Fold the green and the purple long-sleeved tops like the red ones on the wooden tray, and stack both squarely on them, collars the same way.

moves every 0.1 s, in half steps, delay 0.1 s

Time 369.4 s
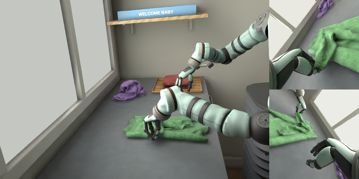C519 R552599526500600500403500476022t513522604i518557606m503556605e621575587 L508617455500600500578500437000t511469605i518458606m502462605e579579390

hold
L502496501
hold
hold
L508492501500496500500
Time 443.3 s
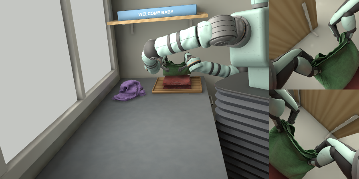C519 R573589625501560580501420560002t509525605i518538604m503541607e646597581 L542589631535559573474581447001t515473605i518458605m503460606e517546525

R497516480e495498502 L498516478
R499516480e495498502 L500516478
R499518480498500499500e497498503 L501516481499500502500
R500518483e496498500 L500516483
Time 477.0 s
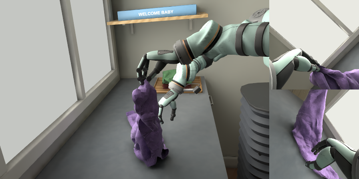C519 R522606466499600500407500464032t512518605i518562605m504561605e579566542 L503548411451587509585550483000t512467606i519457606m504457607e596520349

R509498523e500496522 L511496521 B502512499
R509496516 L510498519 B502510499
R507496515500498500500 L507496515 B501508500
R508496514 L508496514 B501506500
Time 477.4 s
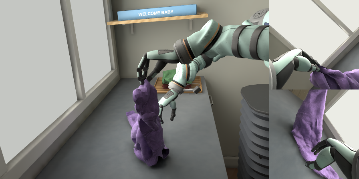C519 R522606466500600500406500465032t512518605i518562605m504561605e578566542 L503548411451587509585550484000t512467606i519457606m504457607e591523345

R507496511 L509494510 B501504500
L506494507
hold
hold
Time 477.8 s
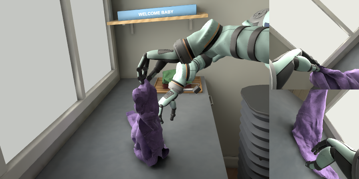C519 R522606466500600500407500464032t512518605i518562605m504561605e578566542 L503548411451587509585550484000t512467606i519457606m504457607e589524343

hold
hold
hold
hold
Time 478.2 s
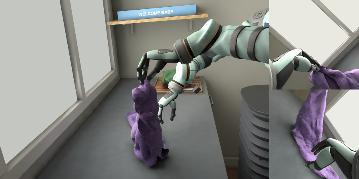C519 R522606466500600500407500464032t512518605i518562605m504561605e578566542 L503548411451587509585550484000t512467606i519457606m504457607e589524343

hold
hold
hold
hold
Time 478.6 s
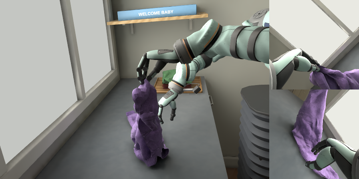C519 R522606466500600500407500464032t512518605i518562605m504561605e578566542 L503548411451587509585550484000t512467606i519457606m504457607e589524343

hold
hold
hold
hold
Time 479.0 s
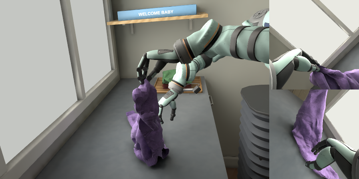C519 R522606466500600500407500464032t512518605i518562605m504561605e578566542 L503548411451587509585550484000t512467606i519457606m504457607e589524343

hold
hold
hold
hold
R498498495500502500500i500499500m500499500
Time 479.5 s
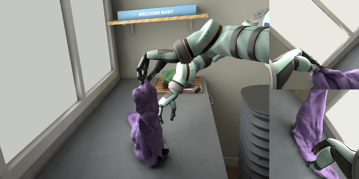C519 R522606466500600500407500464032t512518605i518562605m504561605e578566542 L503548411451587509585550484000t512467606i519457606m504457607e589524343

R490502488500504500500
R483506478500506500500
R477510470500508500500
R477514470499510502500
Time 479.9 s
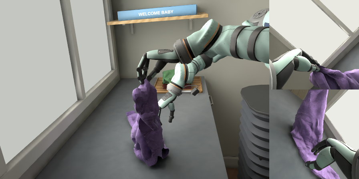C519 R520608463500600500406500467031t512518605i518561605m504561605e577566537 L503548411451587509585550484000t512467606i519457606m504457607e589524343

R480518475499510502500
R480520480500510500500
R483522483500510500500
R488524487499508502500
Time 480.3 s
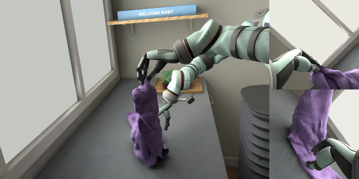C519 R514612457501600500403501474031t512518605i518561605m504561605e576565527 L503548411451587509585550484000t512467606i519457606m504457607e589524343

R491526490499508502500
R492532493499510502500
R493534495499508502500e501496470
R497526497500506500500e497490480
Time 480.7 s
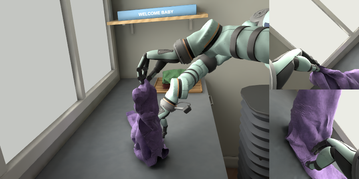C519 R511619454500600500402500481031t512518605i518561605m504561605e577566520 L503548411451587509585550484000t512467606i519457606m504457607e589524343

R499516502500504500500e497492486
R501506503e498496493
Re500498496
hold
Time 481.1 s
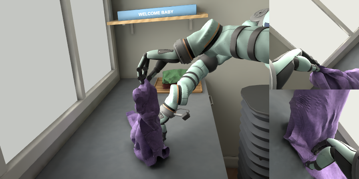C519 R510624454500600500401500484030t512518605i518560605m504560605e576565518 L503548411451587509585550484000t512467606i519457606m504457607e589524343

hold
Rt500501500
hold
Rt501503500i500498500m500498500
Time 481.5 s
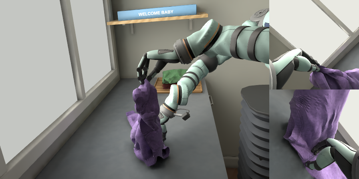C519 R510624454500600500401500484030t512517605i518560605m504560605e576565518 L503548411451587509585550484000t512467606i519457606m504457607e589524343

Rt500505500i500496500m500496500
Rt500505500m500496500
Rt500505500i500496500m500496500
R504500501t500505500i500496500m500495500
Rt500505500i500496500
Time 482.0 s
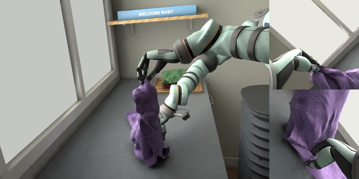C519 R510624454500600500401500484023t512521605i517557605m504557605e576565518 L503548411451587509585550484000t512467606i519457606m504457607e589524343

Rt500506500i500496500m500495500
Rt500506499i500495500m500495500
Rt500507499i500495500m500495500
Rt500507499i500495500m500495500
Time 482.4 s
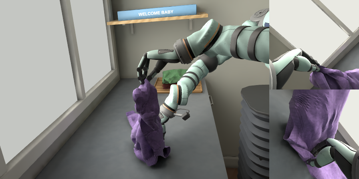C519 R510624454500600500401500484015t512525605i517553605m504552605e576565517 L503548411451587509585550484000t512467606i519457606m504457607e589524343

Ri500494500m500495500
Rt500505500i500494500m500495500
Rt500504500i500493499m500494499
Rt500505500i500492499m500494499
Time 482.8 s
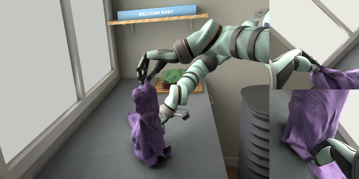C519 R510624454500600500401500484005t512531605i518548606m504547606e576565518 L503548411451587509585550484000t512467606i519457606m504457607e589524343

Rt500506499i500492498m500494499
Rt500507499i500493498m500498499
Rt501508498m500497498
Rt502517494i499489496m500493497
Rt503525488i498483492m500490495
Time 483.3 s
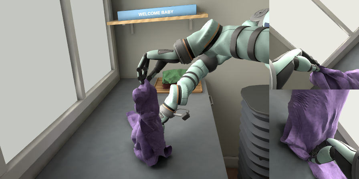C519 R510624454500600500401500484000t512532606i518544606m504545606e576565518 L503548411451587509585550484000t512467606i519457606m504457607e589524343

Rt503527487i497481491m501489495
hold
hold
Rt503527487
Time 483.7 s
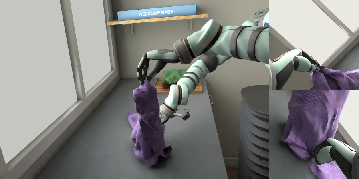C519 R510624454500600500401500484000t513532605i518544606m504543605e576565518 L503548411451587509585550484000t512467606i519457606m504457607e589524343

hold
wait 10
R506494502
R506486502
R507476505
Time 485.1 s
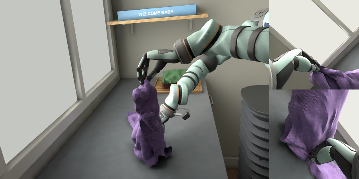C519 R511623454500600500401500484000t513533605i519543606m505543605e576565518 L503548411451587509585550484000t512467606i519457606m504457607e589524343

R506470507
R506468507
R507468505
R507472505
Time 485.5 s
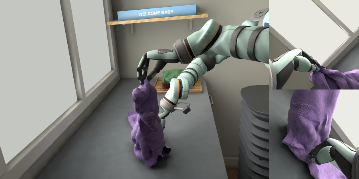C519 R511617455500600500401500484000t513533605i519543606m505543605e575564521 L503548411451587509585550484000t512467606i519457606m504457607e589524343

R505478504
R503488503
R503494503
hold
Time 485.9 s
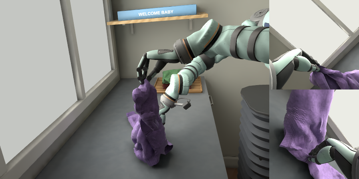C519 R512614455500600500401500484000t513533605i519543606m505543605e575563523 L503548411451587509585550484000t512467606i519457606m504457607e589524343

hold
hold
hold
hold
R503492503499502502500
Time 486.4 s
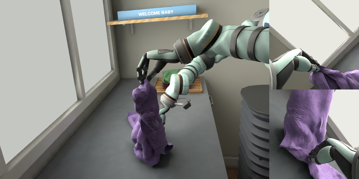C519 R512614455500600500401500484000t513533605i519543606m505543605e575563523 L503548411451587509585550484000t512467606i519457606m504457607e589524343

R505486508 L504494501
R509478516499500504500 L506492502499502502500
R510468523500500506500 L507490503
R511456532499502508500e495492541 L507488505502502501500
